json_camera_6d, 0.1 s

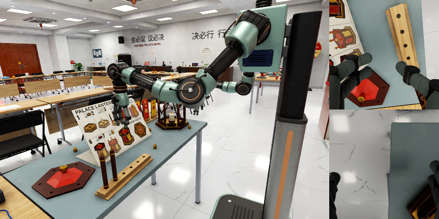R 273 9 1454, 3 96 28, -49 26 -83, 126, tips 0 -75 146, 12 74 147, -12 74 147. L -189 63 832, 0 95 32, 65 24 -72, 34, tips 0 26 146, 12 -25 146, -12 -25 147. Base. Camera 1249, -3 -96 -28
{"right": {"position": [0.273, 0.009, 1.454], "rotation": [0.870, 0.108, -0.482, -0.492, 0.256, -0.832], "gripper": 0.126, "thumb": [0.000, -0.075, 0.146], "index": [0.012, 0.074, 0.147], "middle": [-0.012, 0.074, 0.147]}, "left": {"position": [-0.189, 0.063, 0.832], "rotation": [0.756, -0.207, 0.621, 0.655, 0.245, -0.715], "gripper": 0.034, "thumb": [0.000, 0.026, 0.146], "index": [0.012, -0.025, 0.146], "middle": [-0.012, -0.025, 0.147]}, "base": [0.000, 0.000, 0.000]}

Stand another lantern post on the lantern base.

{"right": {"position": [0.274, 0.009, 1.455], "rotation": [0.870, 0.108, -0.481, -0.492, 0.256, -0.832], "gripper": 0.126, "thumb": [0.000, -0.075, 0.146], "index": [0.012, 0.074, 0.147], "middle": [-0.012, 0.074, 0.147]}, "left": {"position": [-0.204, 0.081, 0.778], "rotation": [0.758, -0.206, 0.619, 0.652, 0.240, -0.719], "gripper": 0.034, "thumb": [0.000, 0.026, 0.146], "index": [0.012, -0.025, 0.147], "middle": [-0.012, -0.026, 0.147]}, "base": [0.000, 0.000, 0.000]}
